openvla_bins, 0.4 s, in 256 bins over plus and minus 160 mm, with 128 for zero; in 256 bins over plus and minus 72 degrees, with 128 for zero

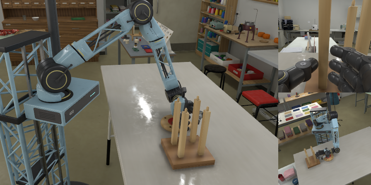R 233 129 1183, 16 44 -88, -99 6 -15, 20, tips 0 -25 175, 30 19 178, 0 19 178, -30 19 178. Camera 1683, 3 -90 -43

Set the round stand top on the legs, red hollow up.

126 117 153 158 163 99 87 128 116 128 128 141 128 128 141 128 128 142 128
